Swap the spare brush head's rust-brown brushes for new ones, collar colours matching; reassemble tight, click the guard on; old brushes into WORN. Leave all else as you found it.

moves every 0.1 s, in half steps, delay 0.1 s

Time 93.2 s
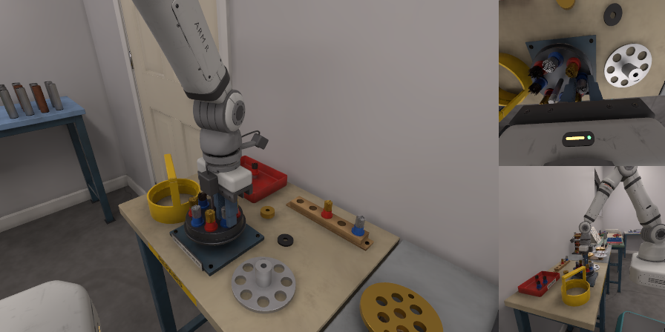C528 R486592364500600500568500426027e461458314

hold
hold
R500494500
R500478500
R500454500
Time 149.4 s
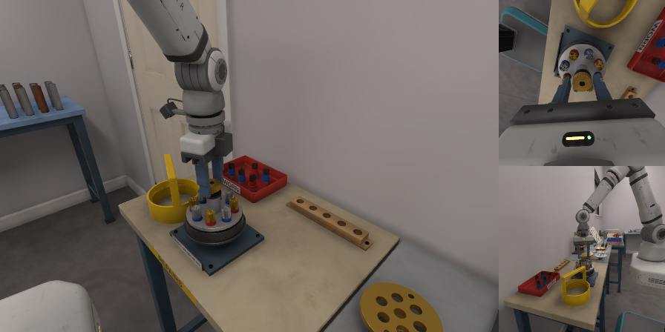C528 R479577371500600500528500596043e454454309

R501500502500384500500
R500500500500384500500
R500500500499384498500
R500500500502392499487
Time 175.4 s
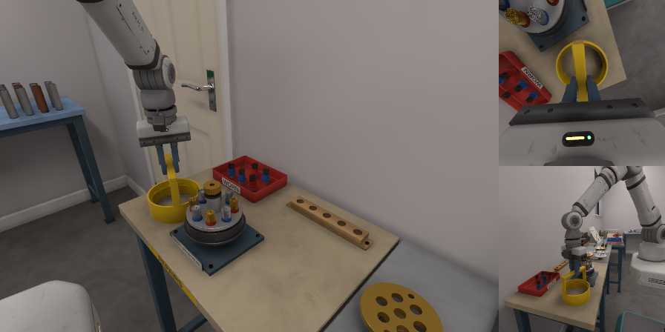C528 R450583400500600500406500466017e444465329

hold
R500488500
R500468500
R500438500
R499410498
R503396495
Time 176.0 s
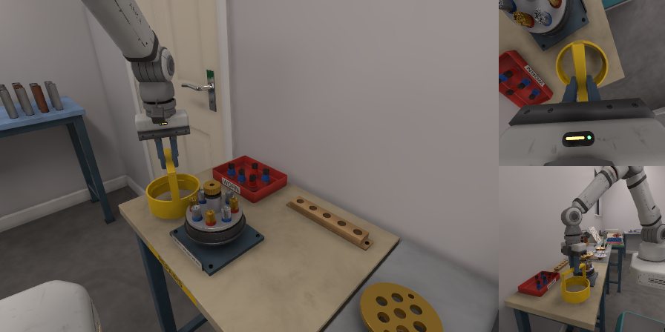C528 R450577400500600499406500466017e444462326

R511390488501496502500
R525394477501492502500
R539402462500488500500
R553418448499482498500
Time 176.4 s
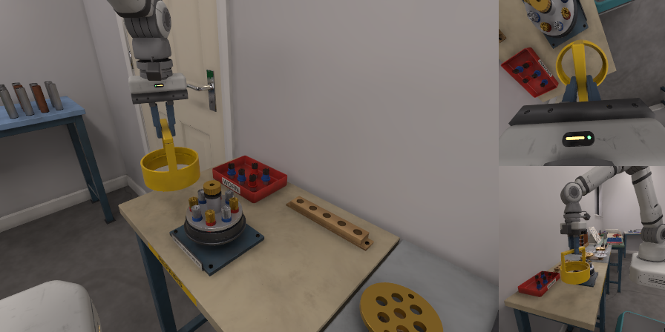C528 R452556398499600500407500464017e443456315

R564436436499474498500
R573458429500466500500
R579480424500464500500
R575506427500468500500
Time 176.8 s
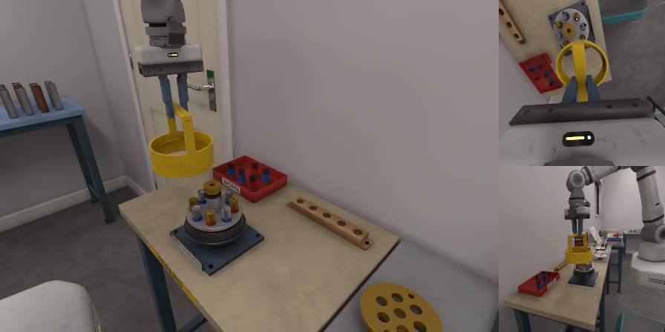C528 R464542386500600500414500448017e446450301

R567532437499474498500
R548558452499482498500
R529578473
R511578488
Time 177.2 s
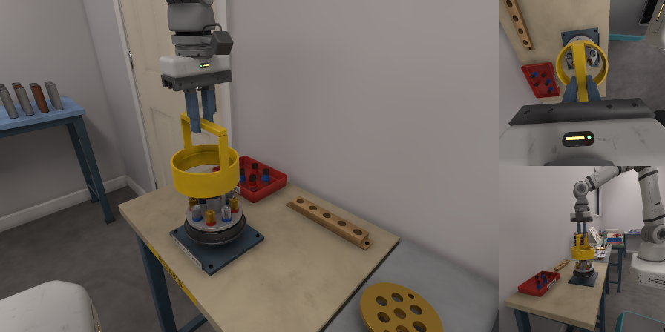C528 R478547373500600500426500433017e448448295

R503564497
R499540498
R500518500
hold
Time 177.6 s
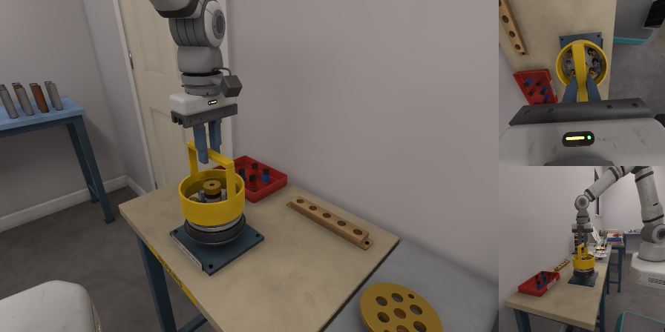C528 R479561372500600500426500432017e451450300

hold
hold
R502504499500498500500
R502512499
R502522499
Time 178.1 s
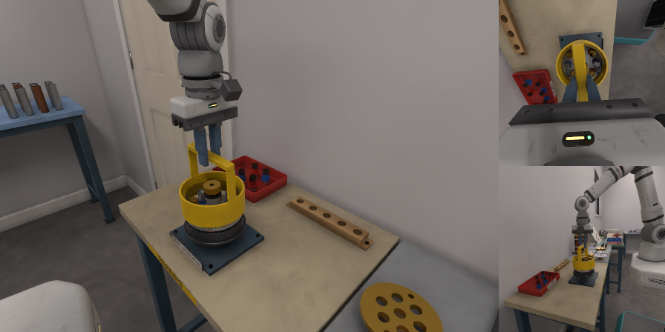C528 R479561372500600500426500432017e451450300

R500528500
R500530500
R499530498
R500526497
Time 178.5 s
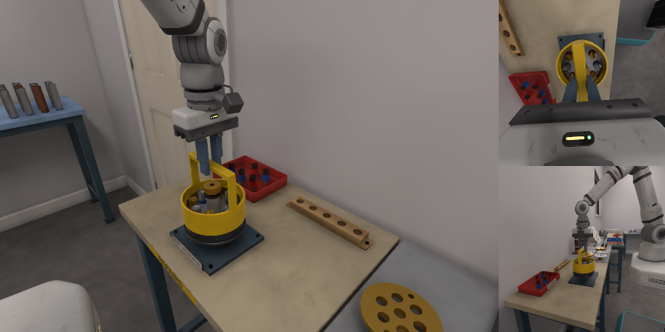C528 R480567372500600500427500432017e452452303

R500524500
R500520500
R500520500
R500528500
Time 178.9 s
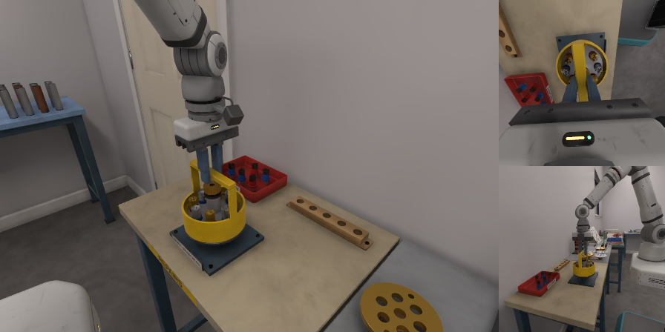C528 R480571372500600500427500432017e453453306

R502530499
R502532499
hold
hold
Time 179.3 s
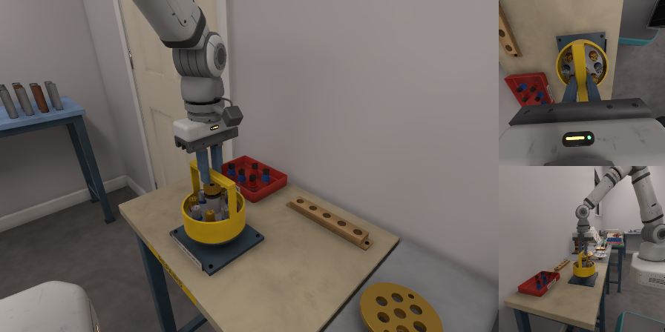C528 R479571372500600501427501432018e453453306

R502522499
R502512499
R502504499
R502496499
R502494499
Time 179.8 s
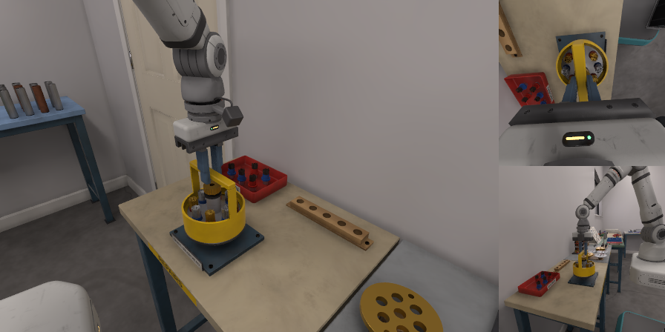C528 R479571372500600501427501432017e453453305

hold
hold
R500498500500500500500
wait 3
R500500500500500500529
hold
hold
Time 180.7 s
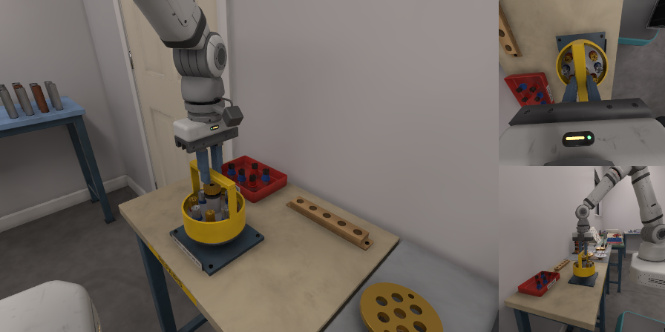C528 R479571372500600500427500432017e453452305

hold
hold
hold
hold
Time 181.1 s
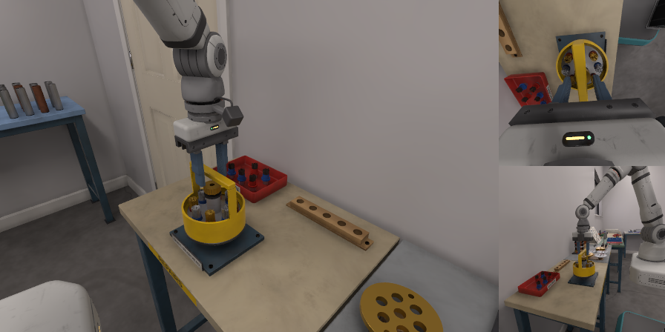C528 R479571372500600500427500432046e453452305

hold
R500492497
R502472499
R500448497
R495426494
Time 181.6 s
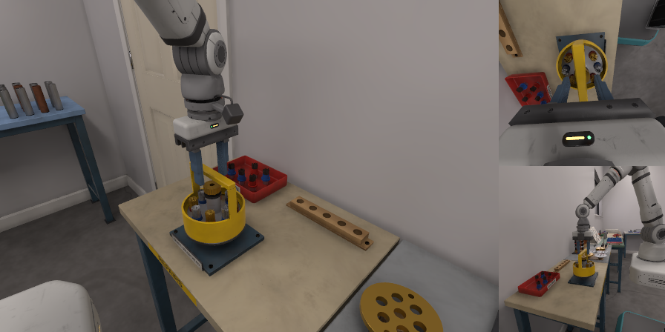C528 R480569371500600500427500432046e452452304

R484416484
R467416470
R450428456
R438446445
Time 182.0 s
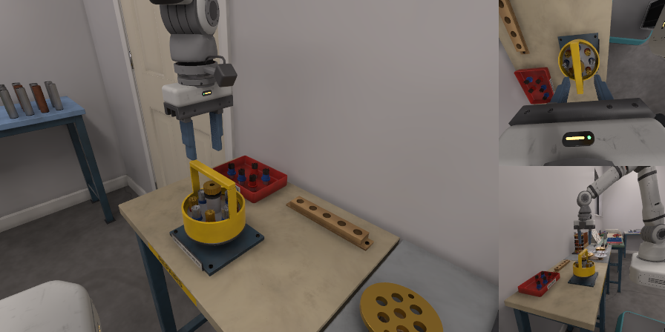C528 R477554369500600501427501432046e447448293

R440466443
R452482454498500501500
R467494470
R483498486
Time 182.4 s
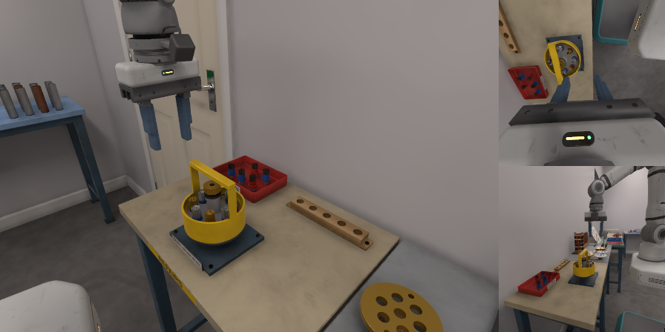C528 R465545358500600501427501432046e441445278

hold
R500500500
hold
hold
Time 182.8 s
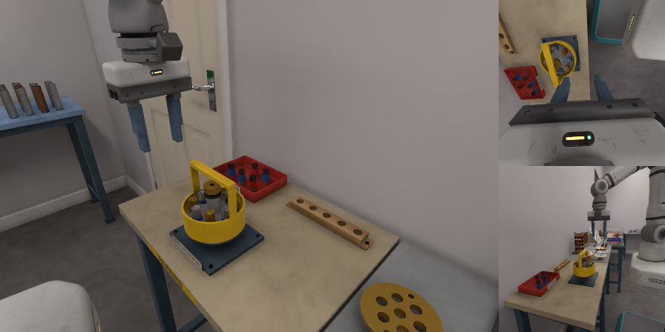C528 R463545356500600500427500432046e440445276

hold
hold
hold
hold
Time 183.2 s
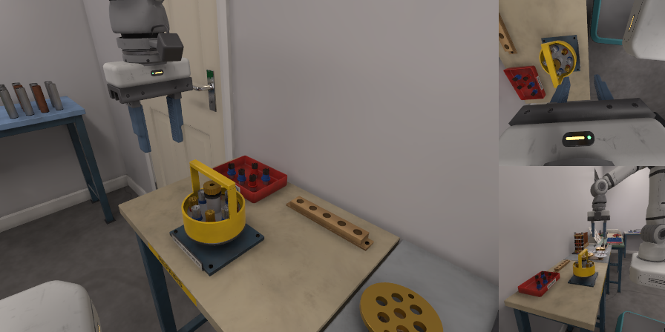C528 R463545356500600500427500432046e440445276

hold
hold
hold
